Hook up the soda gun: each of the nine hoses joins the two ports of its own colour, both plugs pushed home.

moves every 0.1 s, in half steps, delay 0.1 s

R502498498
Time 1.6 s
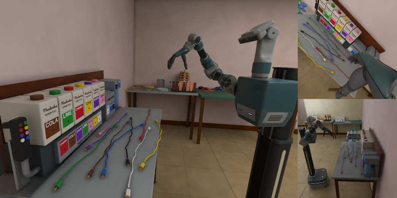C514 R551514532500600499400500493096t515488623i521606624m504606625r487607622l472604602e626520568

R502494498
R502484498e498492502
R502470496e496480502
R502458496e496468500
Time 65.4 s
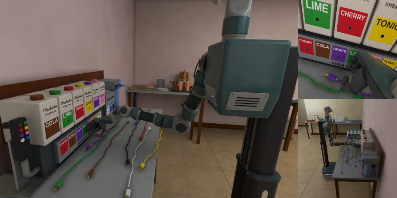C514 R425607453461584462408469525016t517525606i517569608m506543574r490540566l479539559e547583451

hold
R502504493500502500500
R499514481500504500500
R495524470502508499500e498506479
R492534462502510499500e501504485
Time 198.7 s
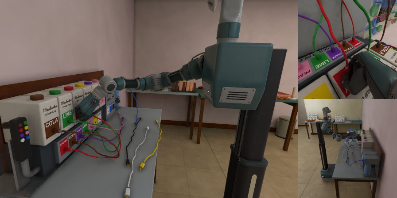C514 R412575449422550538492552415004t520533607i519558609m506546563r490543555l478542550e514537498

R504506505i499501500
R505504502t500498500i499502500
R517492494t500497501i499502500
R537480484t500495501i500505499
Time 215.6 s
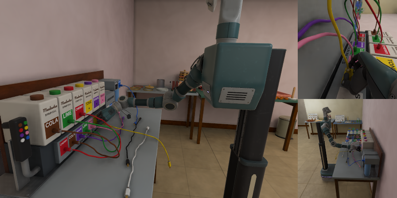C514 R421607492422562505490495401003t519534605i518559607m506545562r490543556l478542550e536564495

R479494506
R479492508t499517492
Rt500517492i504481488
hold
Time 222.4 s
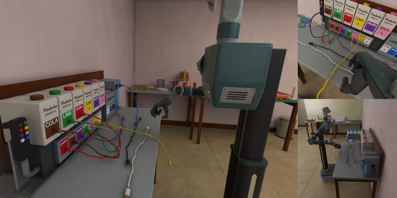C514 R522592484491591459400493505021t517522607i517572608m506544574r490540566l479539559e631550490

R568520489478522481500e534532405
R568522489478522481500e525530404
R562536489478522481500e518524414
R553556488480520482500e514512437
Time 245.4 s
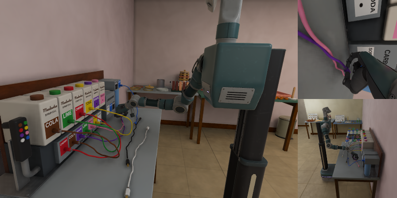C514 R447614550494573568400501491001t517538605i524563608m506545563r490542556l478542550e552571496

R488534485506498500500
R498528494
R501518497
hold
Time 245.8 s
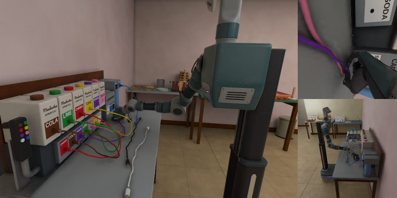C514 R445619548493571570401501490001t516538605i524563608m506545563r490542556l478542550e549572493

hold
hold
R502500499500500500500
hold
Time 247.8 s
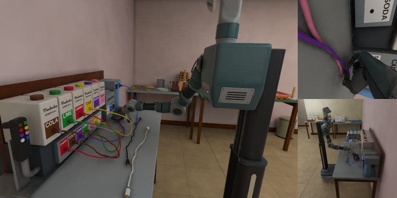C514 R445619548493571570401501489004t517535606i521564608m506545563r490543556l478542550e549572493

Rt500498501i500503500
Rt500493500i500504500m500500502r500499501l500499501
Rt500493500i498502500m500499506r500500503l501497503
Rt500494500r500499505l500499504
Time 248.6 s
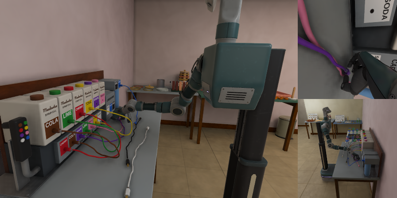C514 R445619548493571570401501490014t517527606i517568608m506544573r490540565l479539558e549572493

R504506499m500500501
R506514498r500500501
R506512498
R506508498499500498500t502499501
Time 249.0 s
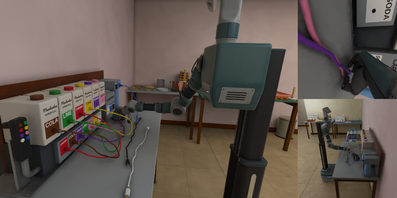C514 R445620548493571570401500489013t515528605i517568608m506544574r490540566l479539559e549572493

Rt503498502
hold
Rt504497502
R504504499t503502502i500496500
R503502501t503503501i501495500
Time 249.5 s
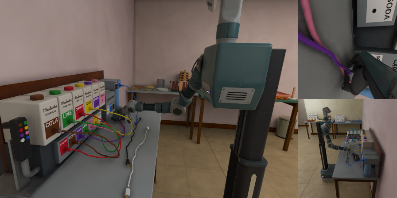C514 R445620548493571570401501489013t515528605i517567608m506544574r490540566l479539559e549572493

R503498503t502503501i500495500
Rt502503501i501495500
Ri501495500
Rt501502501i500500499
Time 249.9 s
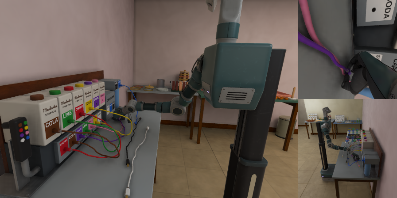C514 R445620549493571570401501489007t517530606i518562609m506544574r490540566l479539559e549572493

Rt501503499i501494497r500500499
Rt502512495i502487493m500500497r500500497l500500498
Rt503518491i504481489
Rt503520490i504482489m500500497r500500497l501500497
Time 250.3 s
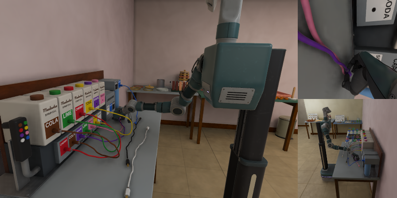C514 R445620549493571570401501489004t516532605i518559607m506544572r490540564l479539558e549572493

Ri504482489m500500497r500500497
Ri504481488m500500497l501501498
Rt504520489m500500497r500500497l500500498
Ri504480487m500500497l500500498
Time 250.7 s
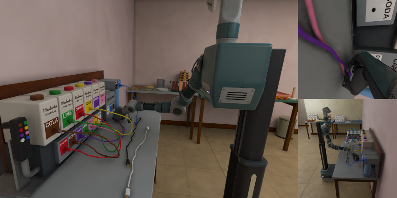C514 R445620549493571570401501489003t516533606i519559608m506544568r490540561l479540555e549572493

Rm500500497r500501497l500500498
hold
Rt504520488i504479486m500500497r500501498l500501498
R502498499
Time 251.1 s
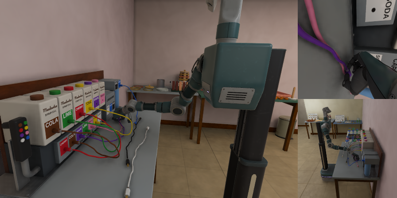C514 R445620549493571570401501489003t516533606i519559609m506544564r490541558l479540552e549572493

R502486499
R504470499m500501499r500501499l500501499
R506446493503498501500
R516430485506492500500
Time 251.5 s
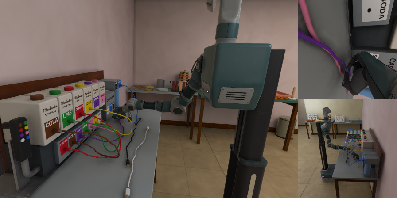C514 R446612548492570571401501488004t518533607i518559609m506545563r490542557l478541551e551571495

R532420471511484496500t503521487r499501499
R545418457515478494500
R550420451517472494500
R551422450519472493500
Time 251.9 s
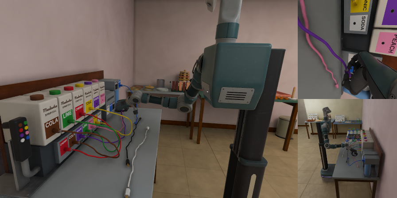C514 R454596541484564575404507474004t518533607i518559609m506545563r490542556l478542551e565568503

R550420451519472495500
R550420451518472495500
R550422451519472493500
R543428451518470491500
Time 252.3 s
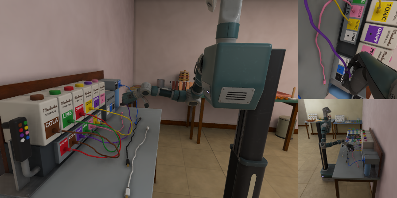C514 R464579530470554579412516455004t518533607i518559609m506545563r490542556l478542551e579558513

R518448452515470490500
R492470456511470489500
R471488460509468486500
R461500461509468486500
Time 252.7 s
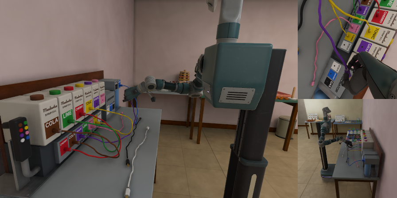C514 R463572521456549575427528438004t518533607i518559609m506545563r490542556l478542551e579546521

R457504461508468486500
R457504461507468484500
R458500463508468486500
R457502461506468487500
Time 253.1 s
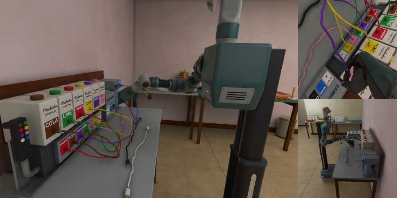C514 R452573511443550565449540424004t519533607i518559609m506545563r490542556l478542551e568543522

R457502461507468484500
R455502462507468484500
R449504462507470484500
R442506467505472485500
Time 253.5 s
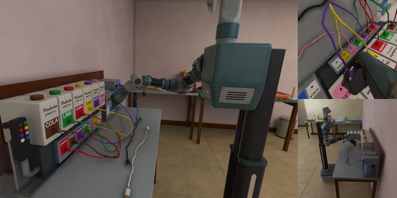C514 R442574504436554555470548418004t519533607i518559609m506545563r490543556l478542551e555545519

R437508475502480484500
R440508484501490485500
R455504489500496489500
R473502491500498494500
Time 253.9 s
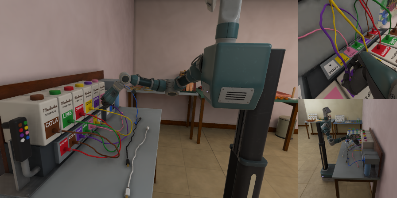C514 R429576500437560549484552416004t519533607i518559609m506545563r490543556l478542551e539546513

R490500495
hold
hold
hold
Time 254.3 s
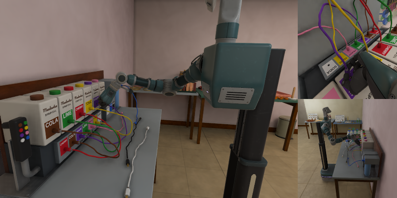C514 R427577500437561549485552416004t519533607i518559609m506545563r490542556l478542551e537546512

R501498497500498500500
R496498495501496497500
R492498495500496496500
R490498495
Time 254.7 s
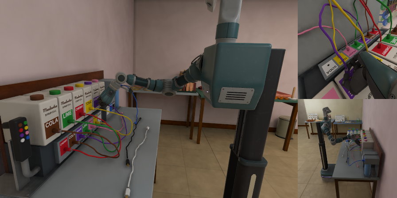C514 R426577500437562547488552415004t519533607i518559609m506545563r490543556l478542551e535546511

R491496499t501521487r500501500
R494498500
R494496500502496506500
R493492498502492510500
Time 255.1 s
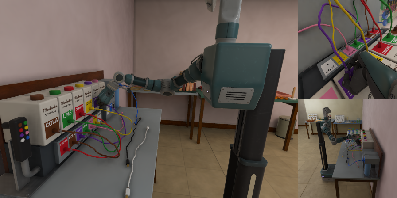C514 R424577500436561547488552416004t518533607i518559609m506545563r490543556l478542551e534545510

R492492501501492515500
R490492502502490516500
R490494502504490516500
R494494502502494512500
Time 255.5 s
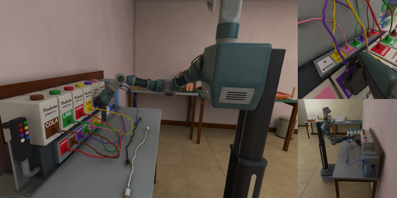C514 R422576500427554543489552415004t518533606i518559609m506545563r490543556l478542551e537547511

hold
hold
R492494501
R486492503
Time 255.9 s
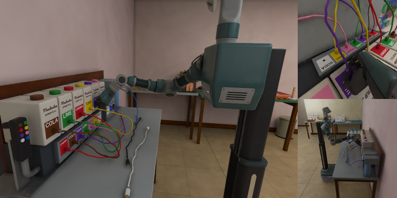C514 R422576500426552542489552415004t518533606i518559609m506545563r490543556l478542551e537547511

R482492503
R478492504
R481492505
R481490505
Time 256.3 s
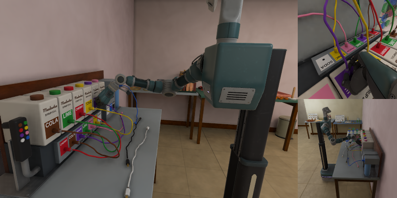C514 R421576500426552542489552415004t519533606i519559608m506545563r490543556l478542551e535547510

hold
hold
R494496502t501516492i503483490
R504500500t500505498i501493498
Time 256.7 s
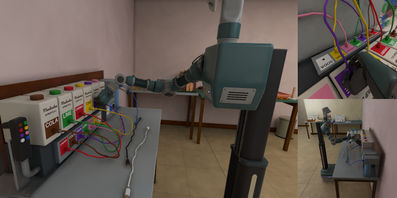C514 R421576500425552542489552416004t519533606i519559609m506545563r490543556l478542551e535547510

R506500500t500499500i500501500
R507498497t500499500
R521488488t500498500i500502500
R541476478t500497500i500503500
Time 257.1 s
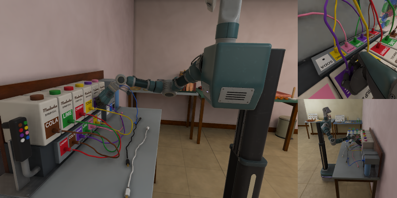C514 R422575500425552542489552415006t519532606i519561609m506545563r490543556l478542551e537547512

R566470472t499494500i499507500m500500502r500499501l500499501e545498523
R582474475t499493501i499508499m500499506r500500503l500499504
R580486480t499496500m500498507r500498506l500499503
R568494487t499499500i499502499m500499507r500499503l501499505
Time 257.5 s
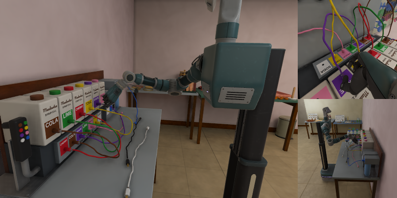C514 R438570495425551542488552416016t518525607i518569608m506543568r490542559l478540554e550545518

R550498491t499500500m500500505r500497504l501499504
R534500493m500501504r500498504l501499504
R518500495
Rr500500502
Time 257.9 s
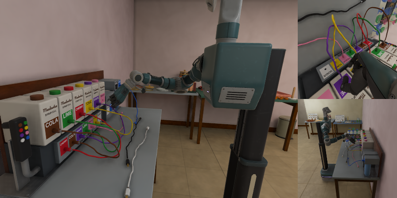C514 R446570494425552542488552415017t517525607i517569608m506544574r490539564l479539559e557543521

Rr500501501
Rr500501501
hold
B500496500
B500489500
B500481500
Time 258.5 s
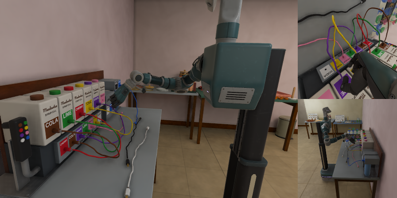C514 R446570494425552542489552415017t517525607i517569608m506544574r490540566l479539559e557543523

B500473500
B499467500
B499462500
B500458500
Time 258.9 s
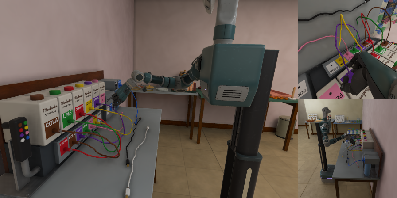C514 R448570507426552542489552415017t517525607i517569608m506544574r490540566l479539559e559543536

B500455501
B499454501
B499454500
B500455500
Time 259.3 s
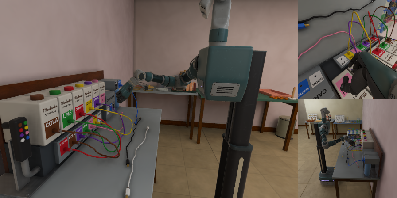C514 R450570529425552542489552415017t517525607i517569608m506544574r490540566l479539559e561543556

B500458500
B500462500
B499466500
B499472500
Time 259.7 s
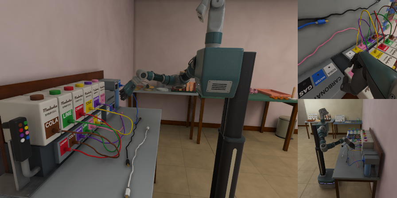C514 R453570546425552542489552415017t517525607i517569608m506544574r490540566l479539559e564543573

B500479500
B500486500
hold
hold
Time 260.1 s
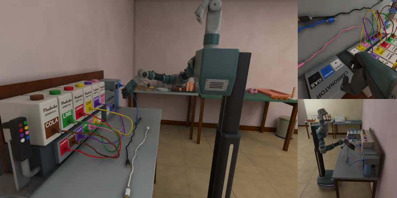C514 R454570553425552542489552415017t517525607i517569608m506544574r490540566l479539559e564543580

hold
hold
hold
hold
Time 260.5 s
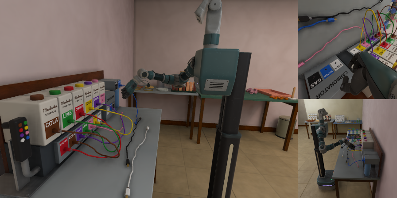C514 R454570552425552542489552415017t517525607i517569608m506544574r490540566l479539559e565543580

hold
hold
hold
R501504502497508503500
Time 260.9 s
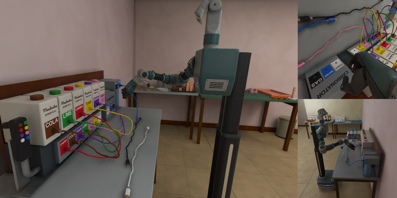C514 R454570552425552542489552415017t517525607i517569608m506544574r490540566l479539559e565543580

R498512507495516504500
R497520510491524505500
R496524512490530508500
R495524515488532509500
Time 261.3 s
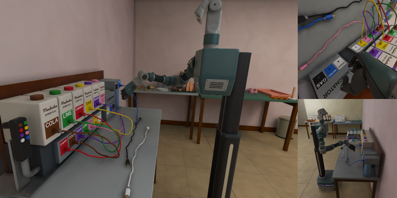C514 R453574555431552551472546416017t517525607i517569608m506544574r490540566l479539559e566546578

R496524517488532509500
R496524517488534509500
R496524517488534509500
R496524517490532508500
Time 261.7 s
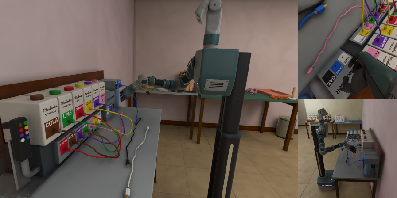C514 R452580560442553562449536422017t517525607i517569608m506544574r490540566l479539559e567554574

R496520517490532508500
R498520516490532508500
R496520519488532509500
R496520519488534509500
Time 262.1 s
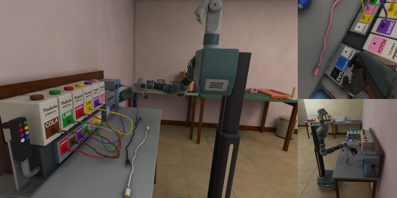C514 R451585565455556570430526434017t517525607i517569608m506544574r490540566l479539559e566561567

R496518519490534508500
R496518517490532508500e491536459
R495520519489532511500
R496520519488532509500
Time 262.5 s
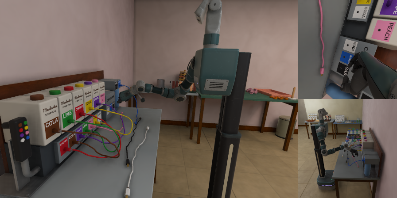C514 R450590569470560574414516452017t517525607i517569608m506544574r490540566l479539559e564569559

R496518519490532508500
R495518519490532508500
R495520519490532508500
R492522524488534509500
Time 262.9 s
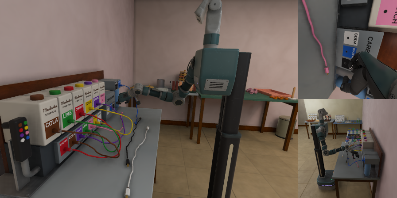C514 R449595575486566574403506476017t517525607i517569608m506544574r490540566l479539559e560574551

R491528527488532509500
R489534528492528507500
R487536527494522507500
R487528522495516504500
